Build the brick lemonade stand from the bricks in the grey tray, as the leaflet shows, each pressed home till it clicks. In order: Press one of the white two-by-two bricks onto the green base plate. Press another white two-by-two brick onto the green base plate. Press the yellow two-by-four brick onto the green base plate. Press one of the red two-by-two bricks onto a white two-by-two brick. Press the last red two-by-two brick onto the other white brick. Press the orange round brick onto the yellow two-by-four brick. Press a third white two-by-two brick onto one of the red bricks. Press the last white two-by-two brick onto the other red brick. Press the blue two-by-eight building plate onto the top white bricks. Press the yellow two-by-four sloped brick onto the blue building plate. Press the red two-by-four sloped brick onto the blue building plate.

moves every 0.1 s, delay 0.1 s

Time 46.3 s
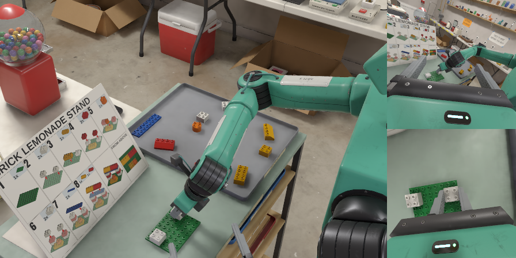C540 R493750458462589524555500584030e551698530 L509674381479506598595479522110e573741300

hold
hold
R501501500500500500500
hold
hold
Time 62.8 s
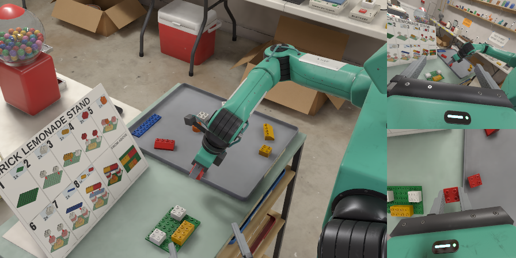C540 R503740479466593516542500591030e565692550 L509674381479506598595479522110e573741300

R476498453500505500500
R477498454500505500500
R477498453499505501500
R478499455500504501500
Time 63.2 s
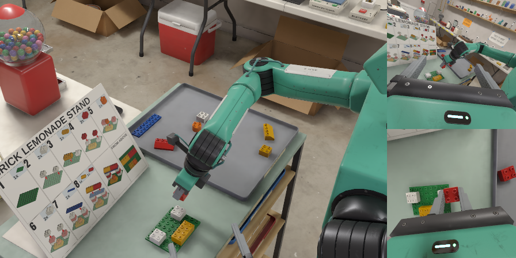C540 R492739460468593519549499587030e550692531 L509674381479506598595479522110e573741300

R479500457500504500500
R481502463500503500500
R484504469499502501500
R489506477
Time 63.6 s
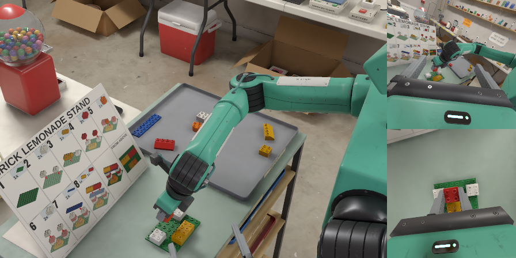C540 R483740443469593521554499584030e542692514 L509674381479506598595479522110e573741300

R493508485500501501500
R497507493
hold
hold
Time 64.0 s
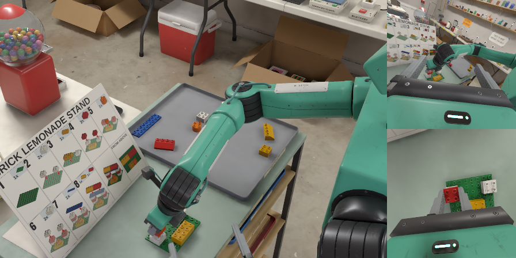C540 R480743437468592521555500584030e540694509 L509674381479506598595479522110e573741300

hold
hold
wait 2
R502499501
hold
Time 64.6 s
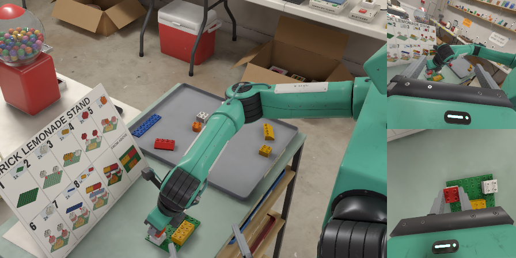C540 R480743437468593521554500584030e540694509 L509674381479506598595479522110e573741300

hold
hold
R501503501
R500506501
R500506501
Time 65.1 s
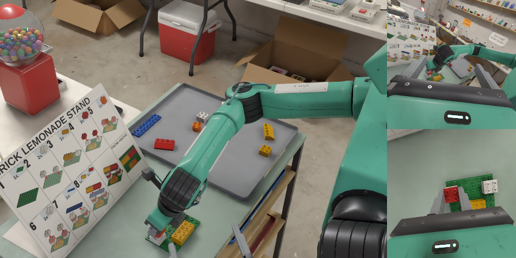C540 R480745438468593521554500584030e541694509 L509674381479506598595479522110e573741300

R501503500
R501502500
R501501501
R501501501
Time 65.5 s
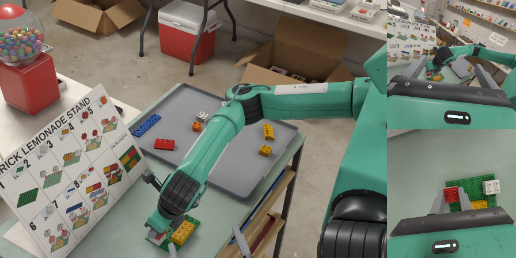C540 R480746438468593521554500584030e541695509 L509674381479506598595479522110e573741300

R501501501
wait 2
R501503500
R501505500
R501506500
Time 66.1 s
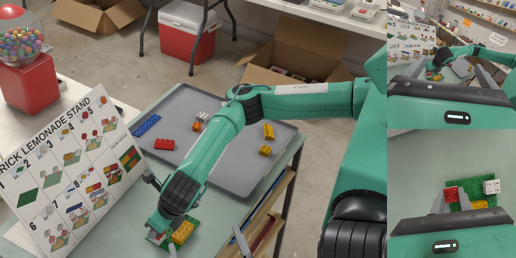C540 R480747438468592521555500584030e541695509 L509674381479506598595479522110e573741300

R501507500
R501507501
R501509501
hold
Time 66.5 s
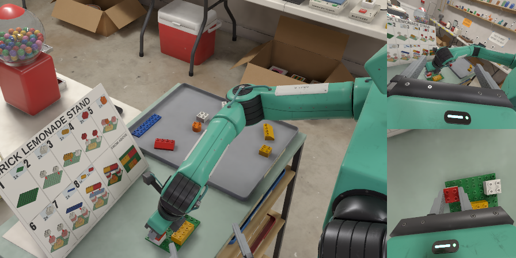C540 R480747438468592521555500584030e541696509 L509674381479506598595479522110e573741300

hold
R501504500499500499514
R502500500
R501498501
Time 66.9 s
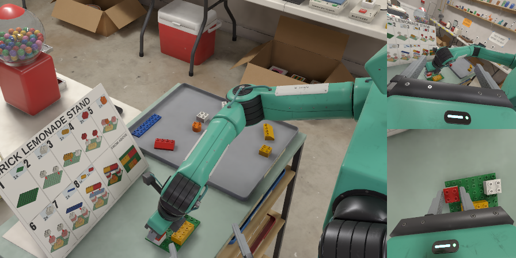C540 R480748438468592521555499584044e541696509 L509674381479506598595479522110e573741300

hold
hold
hold
R501499500
hold
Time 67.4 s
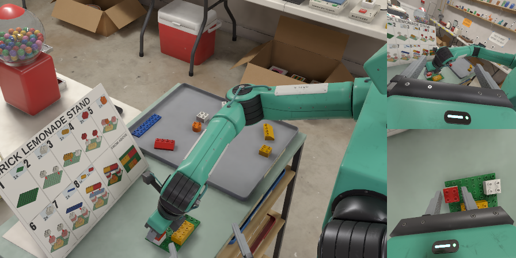C540 R480747438468593521555500584044e541696509 L509674381479506598595479522110e573741300

R501497500
R502488502
R504478507500501500500
R508473518500508500500
R513475530499515499503
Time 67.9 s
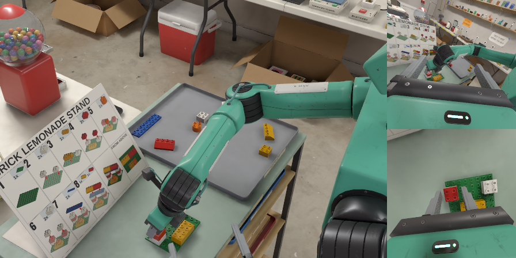C540 R480742440469593521556500583044e541692512 L509674381479506598595479522110e573741300

R516483535499518498500e507493524
R517491537499519498500e506484525
R516497535499520498500e506476526
R515500533498520498500e507482523
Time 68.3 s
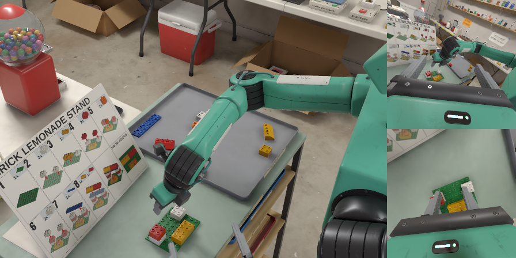C540 R487736454477594527575500566047e544686523 L509674381479506598595479522110e573741300

R515501531498521498500e508484522
R515502531498520498504e509489521
R514502530498520499500e510490521
R514502529498520499500e511489521
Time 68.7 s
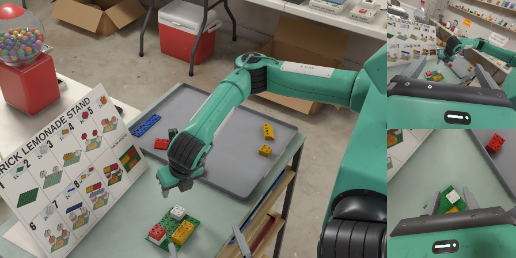C540 R492737467487595529591500541051e548681532 L509674381479506598595479522110e573741300

R514502529498520499500e512491521
R514502530498520499503
R515502531498520499500
R515502532498520499500
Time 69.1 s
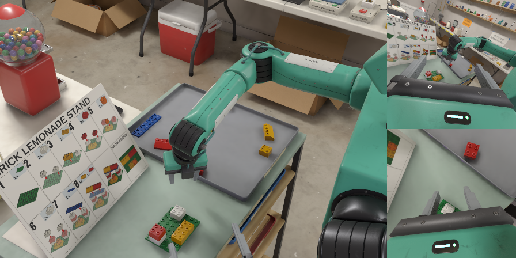C540 R498738479496596529599500513054e554680541 L509674381479506598595479522110e573741300

R516503534498520499500
R516504534498519500500
R515506533498518500500
R514508531498515500500
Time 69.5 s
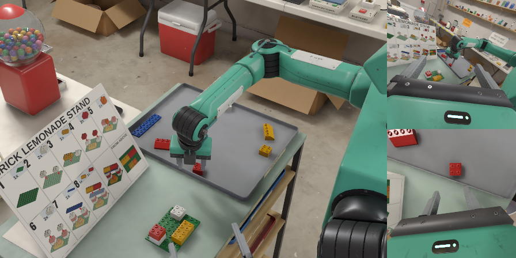C540 R504739491503596526599500488054e561682549 L509674381479506598595479522110e573741300

R511509524499510500500
R507509516500505500500
R504506507
hold
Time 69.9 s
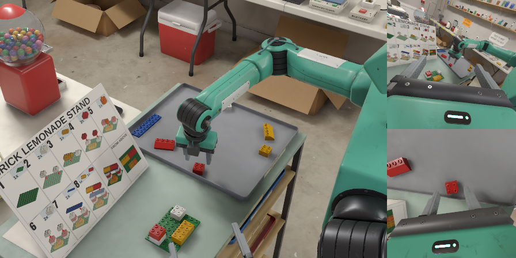C540 R508743501507597524596500473054e569684556 L509674381479506598595479522110e573741300

R501499500500500500500
hold
R501500500
R501507501500499500500
R502514502500498500500
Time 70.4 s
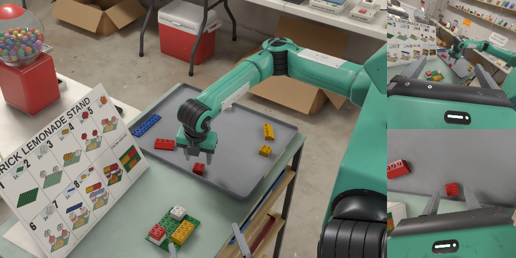C540 R508744501507597524596500472054e569685556 L509674381479506598595479522110e573741300

R502517502
R502516501500499501500
R501513500
R501509500500499500500
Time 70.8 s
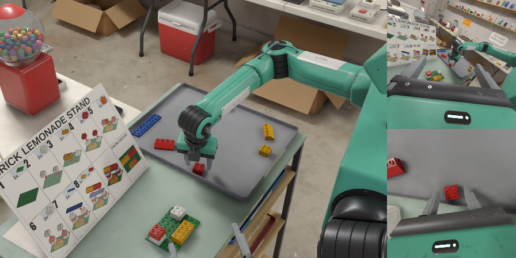C540 R509750502507597524597500474054e570688556 L509674381479506598595479522110e573741300

R501505500
hold
hold
hold
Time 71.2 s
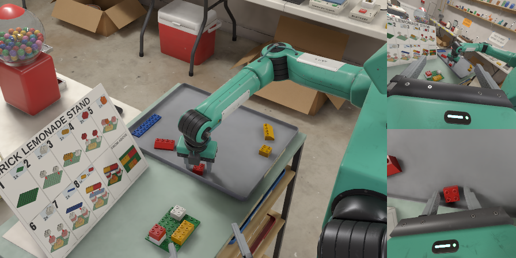C540 R508753502507597524597500475054e570689555 L509674381479506598595479522110e573741300

R501499500500500500460
R501499500500500500460
R501499501500500500460
R501499501
hold
R501499500499500501465
hold
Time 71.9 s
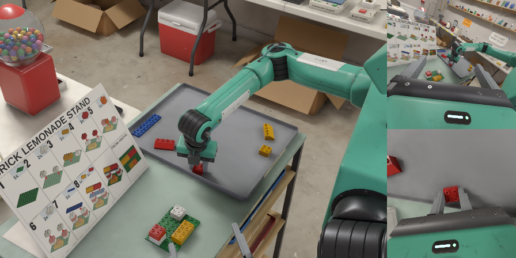C540 R508753502506597524597500475030e570689555 L509674381479506598595479522110e573741300

R502499500500500500500
R501494499
R500484498
R498477492500496500500
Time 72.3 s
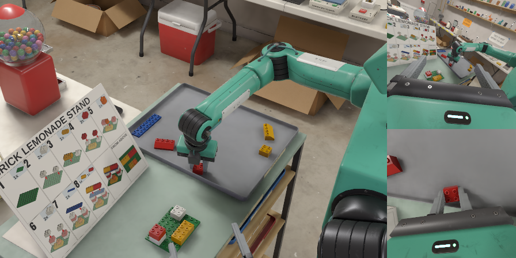C540 R508750501506597524597500475030e569688555 L509674381479506598595479522110e573741300

R496476485500489500500
R495480480500484500500
R494485479500481501500
R493490479500481501500
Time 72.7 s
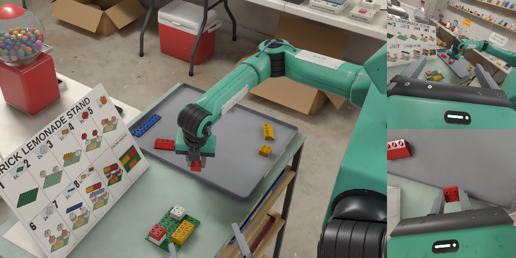C540 R506742494501597525600500495030e565684552 L509674381479506598595479522110e573741300

R494494479500481500500
R494495479500481500500e488494488
R494496480500481501500e490494490
R494496481499481501500e491493491
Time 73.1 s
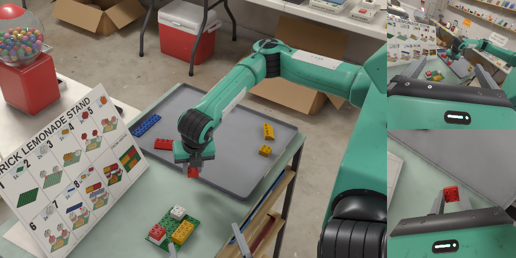C540 R502740485495597524597500523030e560681548 L509674381479506598595479522110e573741300

R495498481499481500500e491497490
R495498480500481500500
R494499480500481501500
R494499480500481501500
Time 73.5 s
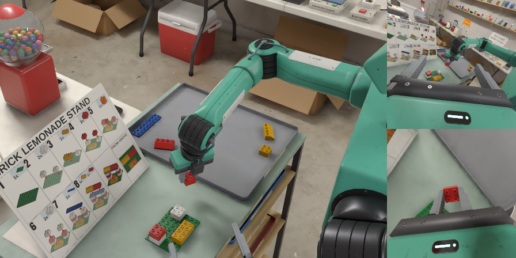C540 R499740477488597522588500548030e556680543 L509674381479506598595479522110e573741300

R494499479499481501500
R494499478499481501500
R494500477500481500500
R494501476500482500500
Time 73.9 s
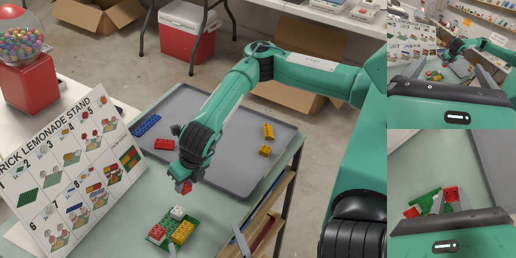C540 R496740468483597517571500571030e552679539 L509674381479506598595479522110e573741300

R493503474500483501500
R494506477500485501500
R496509484500491500500
R499507492499496500500
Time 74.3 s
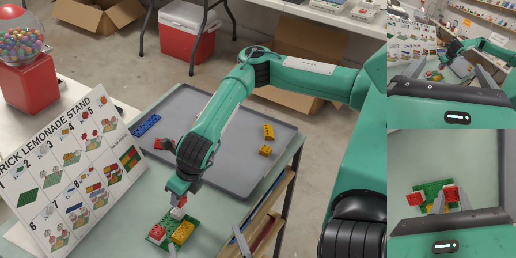C540 R493743458480597514555499583030e549681533 L509674381479506598595479522110e573741300

R500503497
hold
hold
hold
R501503501
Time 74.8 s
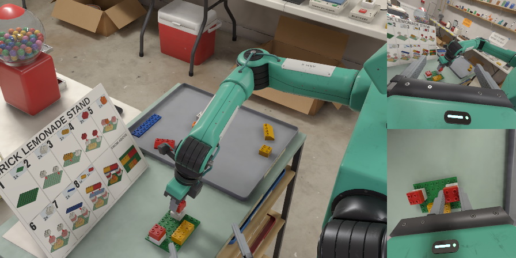C540 R493744458480597513554500584030e549681532 L509674381479506598595479522110e573741300

R501507502
R501507502
R501504501
hold
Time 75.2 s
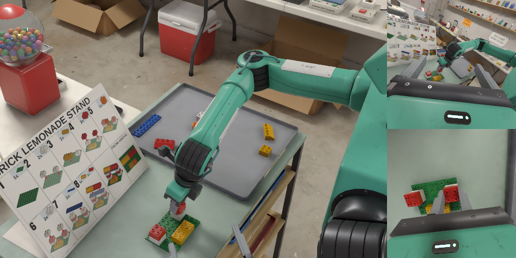C540 R493746458480597513554500584030e549683532 L509674381479506598595479522110e573741300

R501501500
R501501500
R502502500
hold
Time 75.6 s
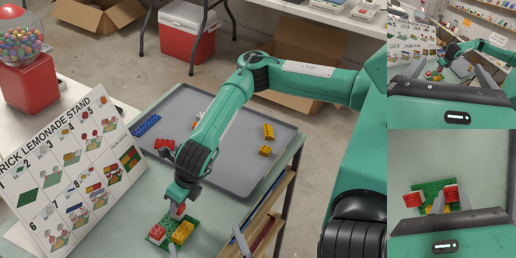C540 R493747458480597513555500584030e549683532 L509674381479506598595479522110e573741300

hold
R501500501
hold
R501501501
R501502501
R501504501
R501506501
R501508501
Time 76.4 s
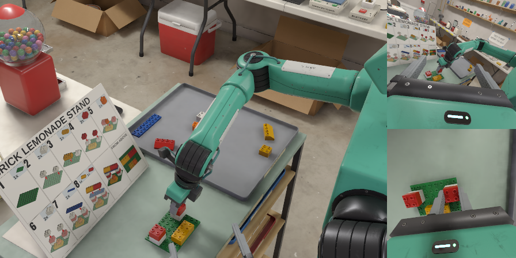C540 R493748458479597513554500584030e549684532 L509674381479506598595479522110e573741300

R501508501
R501509501
hold
hold
R501511501
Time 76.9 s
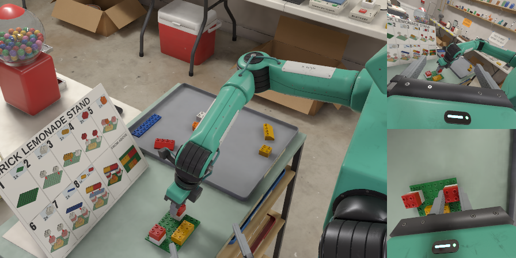C540 R493748458479597513554500584030e549684532 L509674381479506598595479522110e573741300

R501513501
hold
hold
R501506501500500500514
R501500501
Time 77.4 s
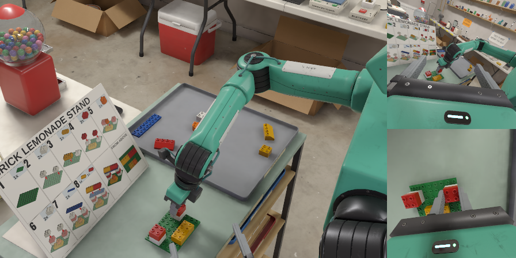C540 R493748458479597514554500584030e549684532 L509674381479506598595479522110e573741300

R500494500
hold
R503497500
hold
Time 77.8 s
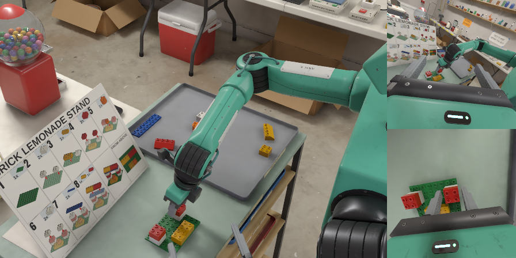C540 R493748458480597514554499584044e549684532 L509674381479506598595479522110e573741300

hold
hold
R501489502
R502479506
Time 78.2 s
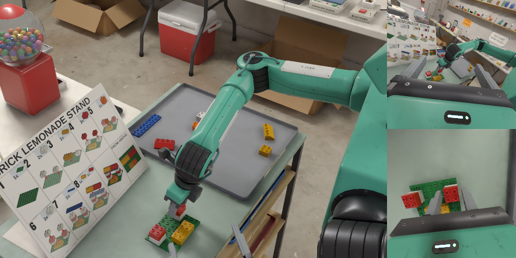C540 R493746458480597514554500584044e549683532 L509674381479506598595479522110e573741300

R503473517500499501500e507483515
R505474530500497501500e514481525
R506480543501496502500
R508489550501495502500
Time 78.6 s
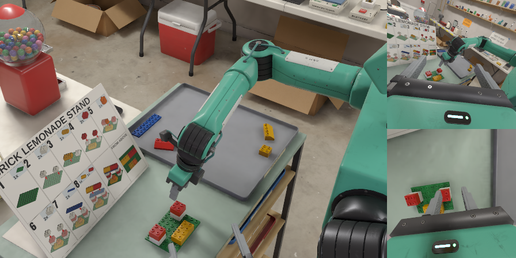C540 R494737469478597514552500586044e554676542 L509674381479506598595479522110e573741300

R508495553501494503500
R508499554502494503500
R508502554502493503500
R507502554502493503500e539498533
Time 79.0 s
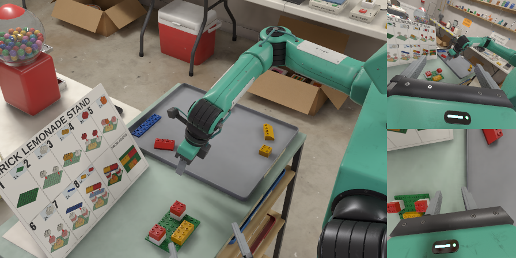C540 R497736488473595514545500589044e565675554 L509674381479506598595479522110e573741300

R508502554501493503500e541496531
R507501554501493504500
R507502553501493504500
R508502554502493504500
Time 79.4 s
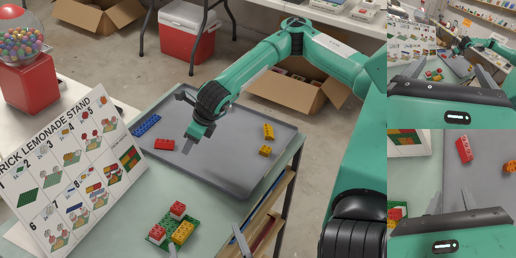C540 R501737513467594511534500594044e588674570 L509674381479506598595479522110e573741300

R508502554502494503500
R508502554501494503500e541497517
R507502550501495503500
R506503546501495503500
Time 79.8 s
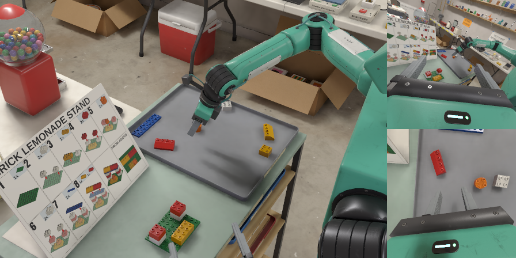C540 R504738535462592510525500597044e605673576 L509674381479506598595479522110e573741300

R505504539500496502500
R505506532500498502500
R504507522
R503508514501499501500
